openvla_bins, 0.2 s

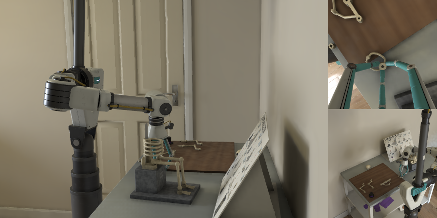R -25 248 1454, 2 95 31, 27 29 -92, 19, tips 0 -16 199, 14 9 200, -13 8 199. Camera 485, -3 -99 -16

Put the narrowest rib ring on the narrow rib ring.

128 128 128 128 128 128 7 128 128 128 128 128 128 128 128 128
